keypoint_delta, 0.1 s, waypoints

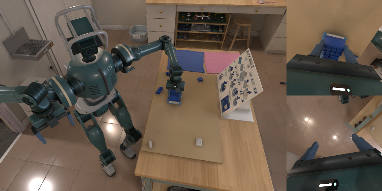R -372 631 439, 0 100 0, 74 0 68, 110. L 161 936 907, 0 100 0, -98 1 21, 63. Base. Camera 1008, -4 71 70, 100 5 0

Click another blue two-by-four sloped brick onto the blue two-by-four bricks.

R501499500500500500500500500 L501501499490500503509500499 B499500500
